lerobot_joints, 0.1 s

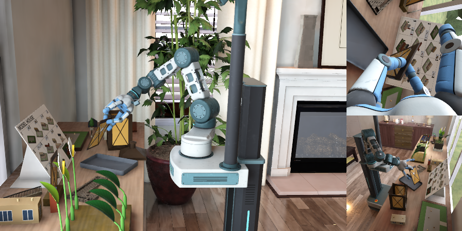R joints 110 -73 17 117 -54 14 9, 469 -168 223, 65 50 -57, 76 -42 50, 0, tips 0 -7 156, 97 0 156, 0 8 157, -97 0 156. Torso joints 573. Base. Camera 269 1534 673, -6 -97 -24, -100 6 3
{"j1.pos": 109.5, "j2.pos": -73.1, "j3.pos": 17.2, "j4.pos": 116.9, "j5.pos": -54.5, "j6.pos": 14.4, "j7.pos": 9.0, "grip.pos": 0, "thumb_x.pos": 0.0, "thumb_y.pos": -7.4, "thumb_z.pos": 156.1, "index_x.pos": 97.4, "index_y.pos": 0.0, "index_z.pos": 155.9, "middle_x.pos": 0.0, "middle_y.pos": 8.4, "middle_z.pos": 156.5, "ring_x.pos": -96.9, "ring_y.pos": 0.0, "ring_z.pos": 155.7, "t1.pos": 572.5, "forward.pos": 0.0, "left.pos": 0.0, "turn_left.pos": 0.0}

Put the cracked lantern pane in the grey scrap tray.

{"j1.pos": 111.6, "j2.pos": -75.4, "j3.pos": 21.0, "j4.pos": 121.8, "j5.pos": -53.6, "j6.pos": 7.8, "j7.pos": -2.3, "grip.pos": 0, "thumb_x.pos": 0.0, "thumb_y.pos": 19.7, "thumb_z.pos": 135.3, "index_x.pos": 98.2, "index_y.pos": 0.0, "index_z.pos": 155.8, "middle_x.pos": 0.0, "middle_y.pos": -32.5, "middle_z.pos": 118.7, "ring_x.pos": -97.0, "ring_y.pos": 0.0, "ring_z.pos": 155.7, "t1.pos": 572.5, "forward.pos": 0.0, "left.pos": 0.0, "turn_left.pos": 0.0}
